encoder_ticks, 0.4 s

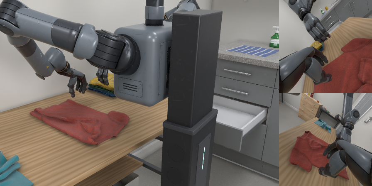R joints 98 99 -124 123 -39 39 106, 390 -178 943, -8 6 -99, 21 98 5, 40, tips 17 18 124, 26 75 124, 6 75 124, -15 75 121. L joints 104 52 -124 107 -10 16 90, 472 -36 910, 8 -8 -99, 1 100 -8, 38, tips 17 -19 124, 26 -74 125, 6 -74 124, -15 -75 121. Torso joints 635. Base. Camera -498 900 1394, 52 -78 -34, -83 -56 2
3167,3177,635,3449,1599,2488,3249,40,17,18,124,26,75,124,6,75,124,-15,75,121,3227,2637,636,3268,1930,2225,3073,38,17,-19,124,26,-74,125,6,-74,124,-15,-75,121,635,0,0,2048

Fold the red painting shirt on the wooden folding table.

3118,3217,615,3502,1575,2489,3206,40,17,18,124,26,76,124,6,75,124,-16,75,121,3207,2530,661,3105,1973,2251,3074,38,17,-19,124,26,-74,125,6,-75,124,-15,-75,121,635,0,0,2048
